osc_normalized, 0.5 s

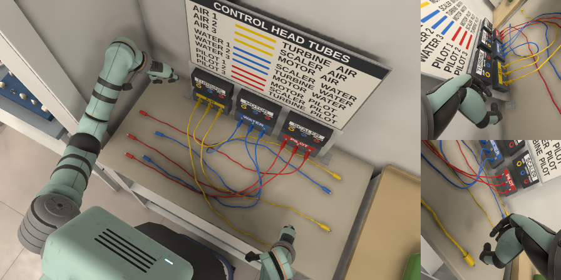R 302 -262 59, 0 -24 -97, 100 5 -1, 8, tips 14 25 90, 15 54 92, 6 37 62. L 557 299 180, 13 7 -99, -53 85 -1, 8, tips 15 -25 90, 15 -54 92, 5 -36 62. Base. Camera 99 -122 1130, 34 19 -92, 47 -88 -1

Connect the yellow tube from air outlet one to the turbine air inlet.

[-0.070, -0.019, -0.044, -0.003, -0.008, -0.229, 0.80, 0.000, 0.000, 0.000, 0.000, 0.000, 0.000, 0.000, 0.000, 0.000, 0.041, 0.025, 0.002, 0.012, 0.003, 0.041, 0.81, 0.000, 0.000, 0.000, 0.000, 0.000, 0.000, 0.000, 0.000, 0.000, 0.000, 0.000, 0.000]
